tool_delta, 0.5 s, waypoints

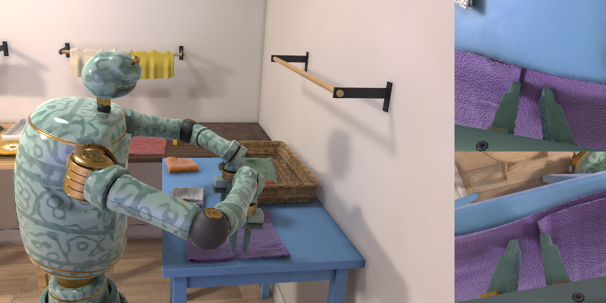R 62 685 1117, -8 100 0, -99 -8 -14, 24. L 27 688 1359, -7 100 -2, 99 7 14, 24. Base. Camera 715, 1 33 94, 100 -4 0

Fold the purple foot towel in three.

R499455474504500500507 L500546474496500500507 B500500500
